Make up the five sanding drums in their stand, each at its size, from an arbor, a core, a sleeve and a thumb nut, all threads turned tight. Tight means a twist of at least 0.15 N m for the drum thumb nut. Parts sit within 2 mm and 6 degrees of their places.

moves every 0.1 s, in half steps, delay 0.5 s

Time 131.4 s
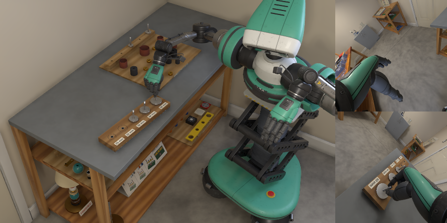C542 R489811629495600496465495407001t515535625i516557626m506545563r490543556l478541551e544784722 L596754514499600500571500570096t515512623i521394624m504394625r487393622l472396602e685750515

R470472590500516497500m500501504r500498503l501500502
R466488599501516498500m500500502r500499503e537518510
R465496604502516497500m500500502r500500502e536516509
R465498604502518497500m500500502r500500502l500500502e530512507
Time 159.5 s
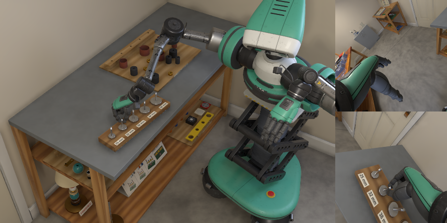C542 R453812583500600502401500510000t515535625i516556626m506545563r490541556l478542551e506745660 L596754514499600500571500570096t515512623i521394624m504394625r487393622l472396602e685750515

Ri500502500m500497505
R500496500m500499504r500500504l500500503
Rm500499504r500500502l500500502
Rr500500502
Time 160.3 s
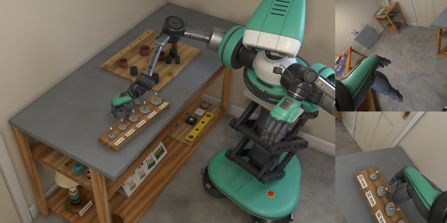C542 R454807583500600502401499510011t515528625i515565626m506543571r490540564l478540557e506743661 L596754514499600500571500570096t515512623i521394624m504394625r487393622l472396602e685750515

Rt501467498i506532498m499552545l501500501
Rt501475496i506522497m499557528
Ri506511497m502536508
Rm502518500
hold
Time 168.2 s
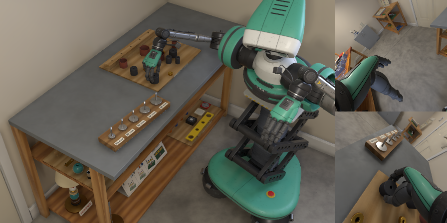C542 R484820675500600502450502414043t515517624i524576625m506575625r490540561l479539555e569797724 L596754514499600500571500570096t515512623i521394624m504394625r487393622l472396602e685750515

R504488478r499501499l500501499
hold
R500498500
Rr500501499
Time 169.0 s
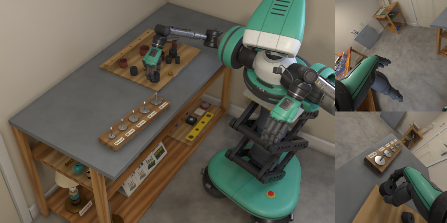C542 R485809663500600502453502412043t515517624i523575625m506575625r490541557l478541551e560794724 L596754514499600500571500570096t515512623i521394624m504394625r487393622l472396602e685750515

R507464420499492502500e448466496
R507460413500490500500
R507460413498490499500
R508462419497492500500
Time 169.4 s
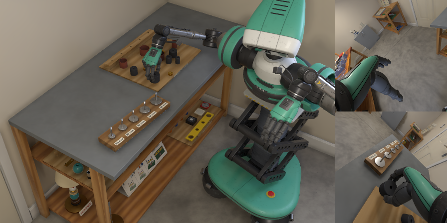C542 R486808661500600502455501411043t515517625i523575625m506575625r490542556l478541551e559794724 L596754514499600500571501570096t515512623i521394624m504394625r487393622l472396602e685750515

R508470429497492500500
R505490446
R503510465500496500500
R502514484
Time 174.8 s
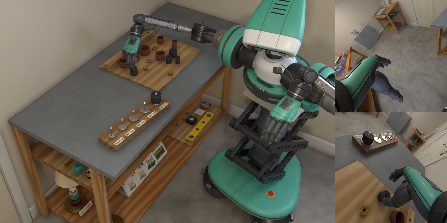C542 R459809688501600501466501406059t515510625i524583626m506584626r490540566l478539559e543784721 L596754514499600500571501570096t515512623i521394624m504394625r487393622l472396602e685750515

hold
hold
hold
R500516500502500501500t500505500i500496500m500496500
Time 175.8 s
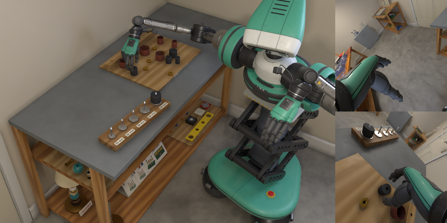C542 R457814691500600502466502406055t515512625i524581626m506582626r490540566l478539559e543784721 L596754514499600500571501570096t515512623i521394624m504394625r487393622l472396602e685750515

Rt500498500
hold
hold
Rt500505500i500495500m500495500
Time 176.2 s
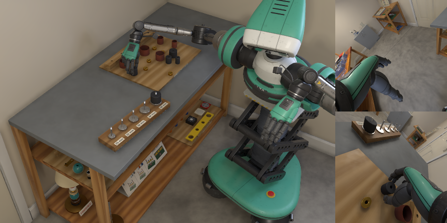C542 R457820691499600502466501406048t515516624i524578625m506578625r490540566l478539559e544786721 L596754514499600500571500570096t515512623i521394624m504394625r487393622l472396602e685750515

hold
Rt500505500i500495500
Rt500504500i500495500m500496500
Rt500504500i500495500m500496500
Ri500495500m500496500
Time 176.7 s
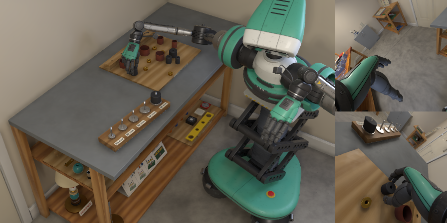C542 R457820691499600502466501406050t515514624i524579625m506579625r490540566l478539560e544786721 L596754514499600500571500570096t515512623i521394624m504394625r487393622l472396602e685750515

Rt500504500i500495500m500496500
Rt500499500i500501500m500496500
Ri500501500m500495500
Rt500506499i499497499m500499499r500500499l501500499
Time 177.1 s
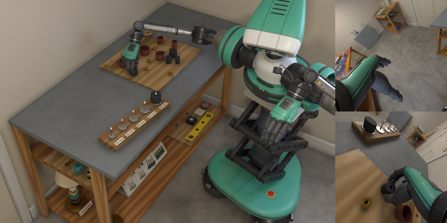C542 R457820691499600502465501406037t515520624i524572625m506573625r490540566l478539560e544786721 L596754514499600500571500570096t515512623i521394624m504394625r487393622l472396602e685750515

Rt501513498i499494499m500498499r500500497l501500497
Rt500511498m500499499
Rt500507499i500496500r500500497
Rt500508499i500495499m500497499r500500497l500500498
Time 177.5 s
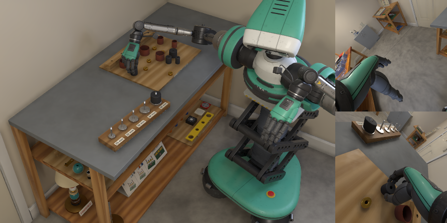C542 R457820690499600502465501406034t515521625i524570625m506569625r490540566l478539560e544786721 L596754514499600500571500570096t515512623i521394624m504394625r487393622l472396602e685750515

R500488497t501509498i499494499m500496499l500500498
R500468490t501510498r500500497l501500498
R501456468t501511498i499493499m500494499r500500497l501501498
R504460441t501511498l500501498e492486501
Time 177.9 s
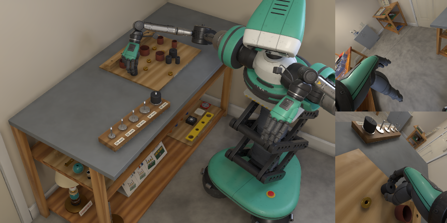C542 R457820691499600502465501406032t515523624i524570625m506570625r490540564l479539557e544786721 L596754514499600500571500570096t515512623i521394624m504394625r487393622l472396602e685750515

R507470420t501512497m500494498r500501497l500500498e490486500
R507478413t501513497i499493498l500500498e487486498
R506480422l500501498
R506488442r499501499
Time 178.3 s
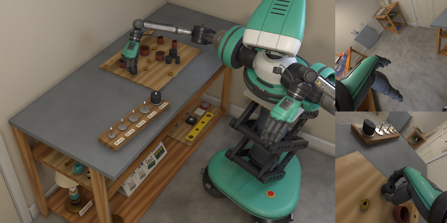C542 R457816689499600502465501406031t515523624i524569626m506570625r490540561l479540555e544786721 L596754514500600500571500570096t515512623i521394624m504394625r487393622l472396602e685750515

R502490464t502515497i499492498m500494498
R502496484r500501499l500501499
Rr500501499
Rt501515497
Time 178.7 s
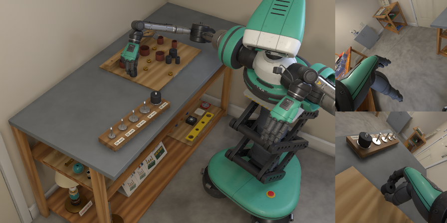C542 R458810673499600502466501406031t515523624i524569626m506569625r490541558l479540552e541783720 L596754514499600500571501570096t515512623i521394624m504394625r487393622l472396602e685750515

hold
R502496484
R503488455
R505482424
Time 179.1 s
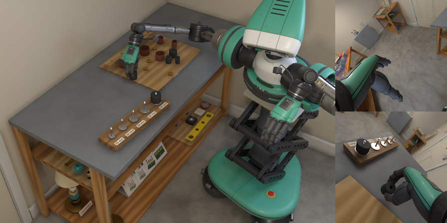C542 R459809666499600502466501406031t515523624i524569625m506569625r490542556l478542551e539782720 L596754514500600500571500570096t515512623i521394624m504394625r487393622l472396602e685750515

R507476400
R508474389
R509474384498500499500
R509474384
R509474387
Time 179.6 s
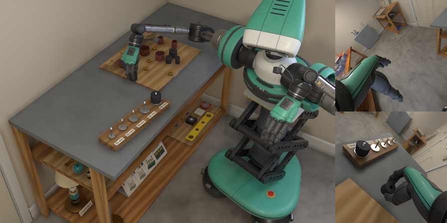C542 R459808663499600501466501406031t515523624i524569625m506569625r490542556l478542551e539781719 L596754514499600500571501570096t515512623i521394624m504394625r487393622l472396602e685750515

R509474387
R509474384
R508474389
R507474393e458440436
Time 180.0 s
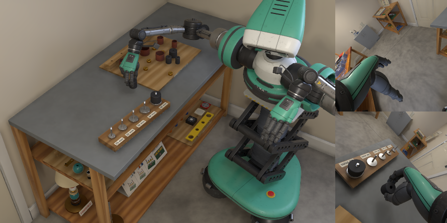C542 R461804641500600502466502406031t515523624i524569625m506569625r490542556l478542551e530774715 L596754514500600500571500570096t515512623i521394624m504394625r487393622l472396602e685750515

R506488412e469456442
R504510438
R502518467
hold
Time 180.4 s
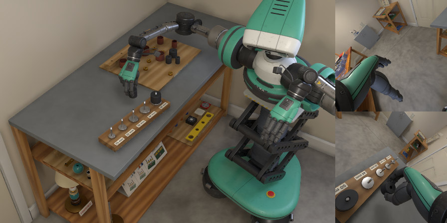C542 R463799617500600502466502406031t515523624i524569625m506569625r490542556l478542551e520760706 L596754514500600500571501570096t515512623i521394624m504394625r487393622l472396602e685750515

hold
hold
hold
hold
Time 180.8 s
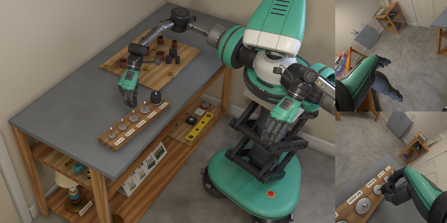C542 R464797599500600502466502406031t515523624i524569625m506569625r490542556l478542551e514750694 L596754514499600500571500570096t515512623i521394624m504394625r487393622l472396602e685750515

hold
hold
R500504500498500499500
R500508500
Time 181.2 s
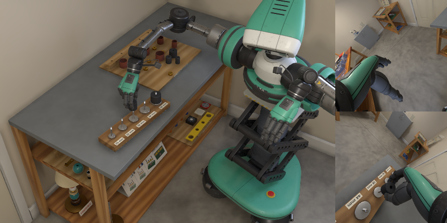C542 R465799597500600501466501406031t515523624i524569625m506569625r490542556l478542551e513750693 L596754514499600500571500570096t515512623i521394624m504394625r487393622l472396602e685750515

R499514502500500497500
R499518502
R500528500
R502538501
R502546501
R502546501
R500538500
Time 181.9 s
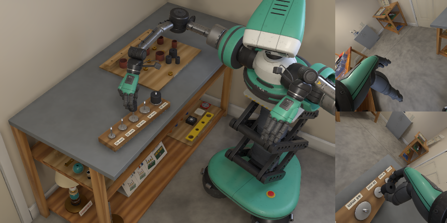C542 R465800597501600500466501406031t515523624i524569625m506569625r490542556l478542551e513750693 L596754514499600500571500570096t515512623i521394624m504394625r487393622l472396602e685750515

R500524500499500502500
hold
R502502501
hold
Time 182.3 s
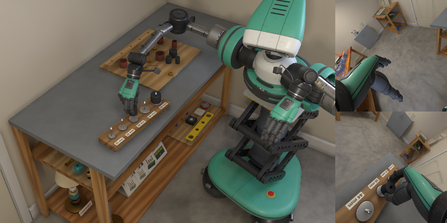C542 R465808598502600501466501406031t515523624i524569625m506569625r490542556l478542551e513752693 L596754514499600500571500570096t515512623i521394624m504394625r487393622l472396602e685750515

hold
R500500500
hold
hold
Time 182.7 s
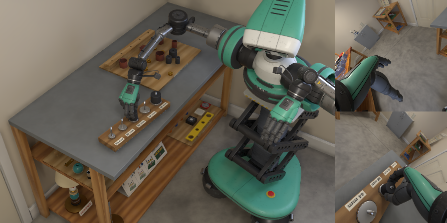C542 R465814598501600500466501406031t515523624i524569625m506569625r490542556l478542551e512753693 L596754514499600500571500570096t515512623i521394624m504394625r487393622l472396602e685750515

Rt501508499i499496499m500497499
R500498500t500499500i500499500m500499500
Ri500501500m500501500
Rt500499500i500502500m500502500
R500498500t500499500i500503500m500503500
R500494500t500498500i500503500m500503500
R502474501t500494500i500507500m500507500r500500503l500498503
R502450507t500495500r500499504l500499503
R511436528500504500500t500497500r500498508l501498506
R519438554500506500500l500500504
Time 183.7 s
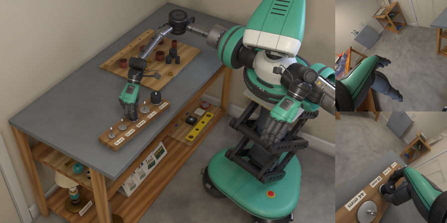C542 R465813598501600500466501406035t515521625i524571626m506571625r490542556l478542551e512753693 L596754514499600500571500570096t515512623i521394624m504394625r487393622l472396602e685750515

R526462582501508498500l500500503
R530488600501510498500r500500502l500500502
R534506608501512498500r500500502
R535510611500512500500e574592565
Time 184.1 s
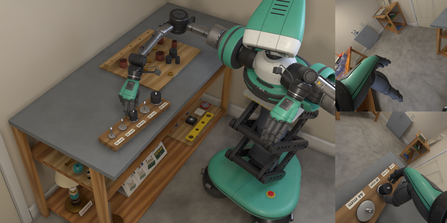C542 R465807598501600500465501406046t515516625i524577626m506577625r490541559l478541553e513752694 L596754514500600500571500570096t515512623i521394624m504394625r487393622l472396602e685750515

R536510609501510498500l501500501e578586553
R535510611503510500500e581576543
R536508609503510500500l500499501
R535508611503512500500l500499501
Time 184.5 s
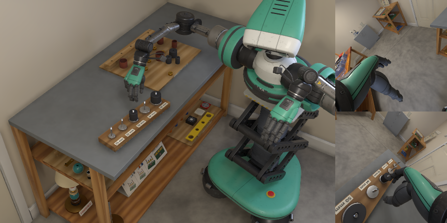C542 R470800616501600500459500409047t515516625i524578626m506578625r490540565l478540558e521762707 L596754514499600500571500570096t515512623i521394624m504394625r487393622l472396602e685750515

R535510611501512498500
R535510611501512498500
R535510611504510498500
R535508611503510500500
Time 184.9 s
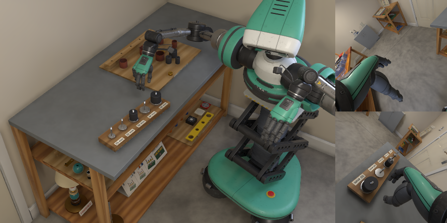C542 R477802638500600500452500412047t515516625i524578626m506578625r490540566l479540559e537780718 L596754514499600500571500570096t515512623i521394624m504394625r487393622l472396602e685750515

R536508609501510498500e575524503
R536508609501512498500e572516501
R535508611503512500500
R535508611503512500500
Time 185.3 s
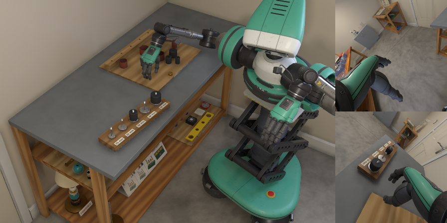C542 R484803660500600500445500417047t515516625i524578626m506578625r490540566l479539560e555793722 L596754514499600500571500570096t515512623i521394624m504394625r487393622l472396602e685750515

R535510611501510498500
R533508609501510498500
R533508607502510501500
R532510598502510501500
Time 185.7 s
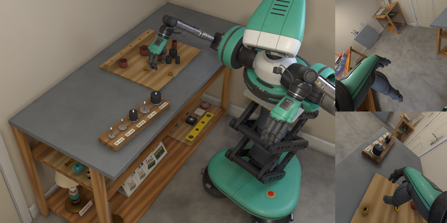C542 R491805682500600501438500421047t515516625i524578626m506578625r490540566l479539560e570799723 L596754514499600500571500570096t515512623i521394624m504394625r487393622l472396602e685750515

R523522570501508498500
R511530538
R504524515503502500500
hold
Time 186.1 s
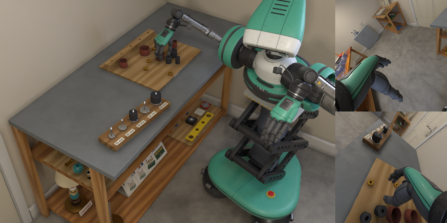C542 R498806705500600501433501426047t515516625i524578626m506578625r490540566l479539560e581802721 L596754514499600500571500570096t515512623i521394624m504394625r487393622l472396602e685750515

hold
hold
hold
hold
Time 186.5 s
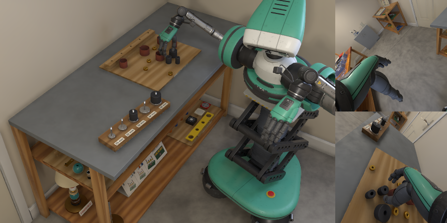C542 R502811718500600501429501429047t515516625i524578626m506578625r490540566l479539560e587803720 L596754514499600500571501570096t515512623i521394624m504394625r487393622l472396602e685750515

hold
R501516498t500503500i500498500m500499500
R501534498498500499500t500508499i499496499m500496499r500500498l500500499
R501542498t500503500i500498500m500499500r500501500l501500500
R500536500t500499500r500500501
R500522500i500501500r500500501l500500501
hold
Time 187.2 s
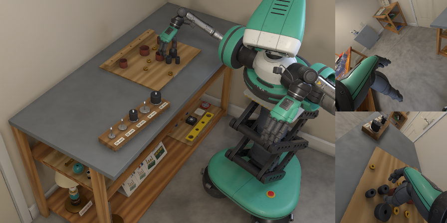C542 R502811718500600502429501430047t515516625i524578626m506578625r490540566l479539560e588803720 L596754514499600500571500570096t515512623i521394624m504394625r487393622l472396602e685750515

hold
hold
hold
Rt500503500i500498500m500497500
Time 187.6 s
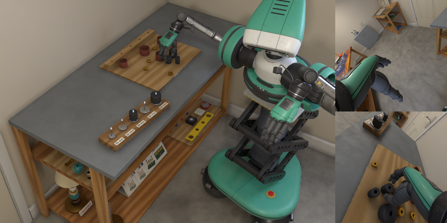C542 R502819718500600501429501430041t515520624i524576625m506576625r490540566l479539559e589805718 L596754514499600500571500570096t515512623i521394624m504394625r487393622l472396602e685750515

Rt500506500i500496500m500495500
Ri500496500m500495500
R502500501t500505500i500496500m500495500
Rt500504500i500496500m500495500
Rt500504500i500496500m500495500
Rt500505500i500496500m500495500
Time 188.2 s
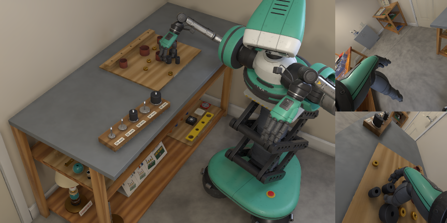C542 R502820718500600501429501430042t515519625i523575625m506575625r490540566l478539560e590806717 L596754514499600500571500570096t515512623i521394624m504394625r487393622l472396602e685750515

Rt499500500i500496500m500499500
Rm500501500
Rt500506499i500499500m500497499r500500499l501500499
Rt501513497i500498499m500494498r500500497l501500497
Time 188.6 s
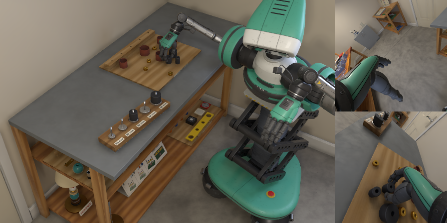C542 R502820718500600501429501430030t515525625i523570625m506569625r490540566l478539560e590806717 L596754514499600500571500570096t515512623i521394624m504394625r487393622l472396602e685750515

Rt502511498m500495499
Rt501510497i499497499m500495498r500500497l501500497
Rt501510497i499496499m500494498r500500497l501500497
R500494497r500500497
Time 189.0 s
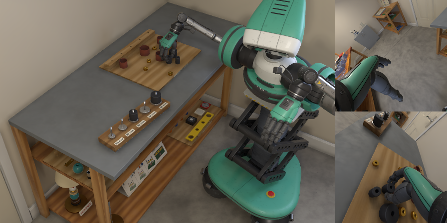C542 R502820718500600501429501430028t515524625i524567625m506568626r490540566l478539560e590806717 L596754514499600500571500570096t515512623i521394624m504394625r487393622l472396602e685750515

R497476490t500511498r500500497l500500498
R493458480i500495499r500500497l500500498
R482460454l500500498
R472472427t500511497r500501497l500501498
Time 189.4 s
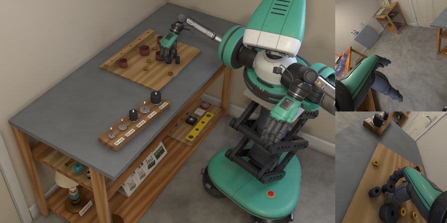C542 R502820718500600501429501430026t516527624i524568625m506567625r490540563l479539557e590806717 L596754514499600500571500570096t515512623i521394624m504394625r487393622l472396602e685750515

R467482411t500512497i499495499
R468486409m499493498l500501499
R467486411r499501499l500501499
R469486415t501513497i499494499e461490509
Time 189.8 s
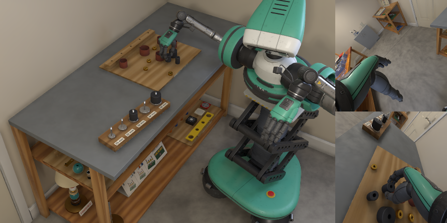C542 R501814715500600502429501430025t516527624i524568625m507567625r490540559l479539554e588805718 L596754514499600500571501570096t515512623i521394624m504394625r487393622l472396602e685750515

R474488428t501514496m500492497r499501499l500501499
R481492448r500502499
R490496473
R497498490i499493498
